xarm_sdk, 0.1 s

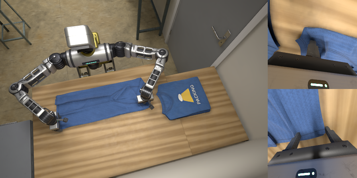R 441 -298 16, 0 1 -100, 100 -1 0, 85. L 423 310 16, 0 1 -100, 0 -100 -1, 0. Base. Camera 770 114 1223, -36 11 -93, 24 97 3
right.set_servo_cartesian([440.9, -298.1, 16.0, -179.8, -0.4, 89.5])
right.set_gripper_position(655)
left.set_servo_cartesian([423.1, 309.8, 15.8, -179.5, 0.0, 0.2])
left.set_gripper_position(0)
base.move(0.0, 0.0, 0.0)

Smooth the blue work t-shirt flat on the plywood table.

right.set_servo_cartesian([441.6, -303.6, 12.0, -180.2, -0.1, 90.0])
left.set_servo_cartesian([423.1, 309.8, 10.9, -179.5, 0.5, 0.1])
